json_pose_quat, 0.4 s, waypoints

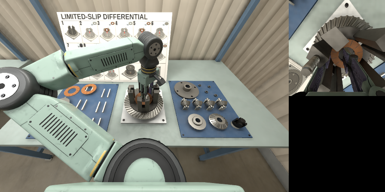R 573 -16 74, 0 0 -100, -71 71 0, 35. Base. Head 0 50. Camera 233 0 458, 64 0 -77, 0 -100 0
{"arm": {"position": [0.573, -0.016, 0.074], "rotation": [0.000, -0.382, 0.924, 0.002], "gripper": 0.035}, "base": [0.000, 0.000, 0.000], "head": [0.001, 0.873]}

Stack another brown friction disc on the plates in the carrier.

{"arm": {"gripper": 0.050}}
